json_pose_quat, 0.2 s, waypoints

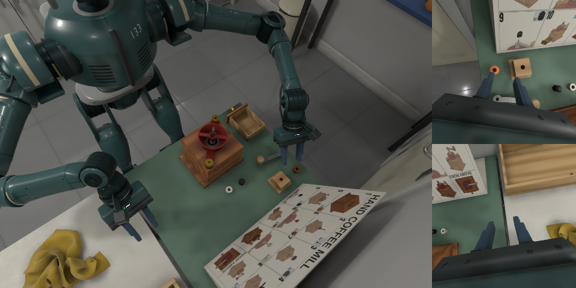R 533 -177 143, 56 6 -83, 10 -99 0, 40. L 586 314 66, 46 -16 -87, -31 -95 1, 42. Base. Camera 731 -138 849, -37 31 -87, 58 81 4
{"right": {"position": [0.533, -0.177, 0.143], "rotation": [0.015, -0.955, -0.050, -0.293], "gripper": 0.040}, "left": {"position": [0.586, 0.314, 0.066], "rotation": [0.044, 0.955, -0.153, 0.249], "gripper": 0.042}, "base": [0.000, 0.000, 0.000]}

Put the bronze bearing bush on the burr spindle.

{"right": {"position": [0.533, -0.177, 0.144]}, "left": {"position": [0.602, 0.326, 0.059], "rotation": [0.011, 0.959, -0.027, 0.284]}}
